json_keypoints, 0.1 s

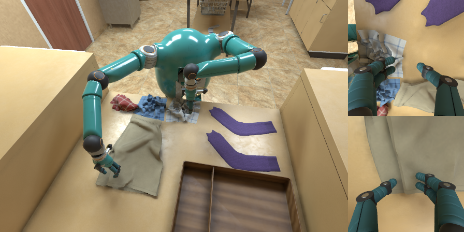R 551 -544 36, 9 -4 -99, 40 92 0, 40, tips 0 -29 146, 12 28 147, -12 28 147. L 345 -71 146, 1 0 -100, 96 -28 1, 46, tips 0 32 145, 12 -31 146, -12 -31 146. Base. Camera 981 -287 878, -63 12 -77, 24 97 -5
{"right": {"points": [539.3, -540.2, 155.6, 538.7, -571.9, 36.1, 562.4, -517.0, 36.4], "thumb": [0.0, -28.5, 145.5], "index": [11.5, 28.4, 146.9], "middle": [-11.5, 28.3, 146.7]}, "left": {"points": [343.5, -71.0, 265.9, 376.1, -80.6, 146.2, 313.2, -62.1, 145.5], "thumb": [0.0, 31.9, 145.5], "index": [11.5, -30.9, 146.2], "middle": [-11.5, -30.7, 146.4]}, "base": [0.0, 0.0, 0.000]}

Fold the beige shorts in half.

{"right": {"points": [540.8, -537.8, 149.6, 540.2, -569.6, 30.1, 564.0, -514.6, 30.4], "thumb": [0.0, -28.8, 145.6], "index": [11.5, 28.2, 147.0], "middle": [-11.5, 28.2, 146.8]}, "left": {"points": [343.7, -70.7, 266.0, 376.0, -80.3, 146.3, 313.6, -61.9, 145.7], "thumb": [0.0, 32.0, 145.4], "index": [11.5, -31.4, 146.4], "middle": [-11.5, -30.4, 146.3]}, "base": [0.0, -0.1, 0.000]}
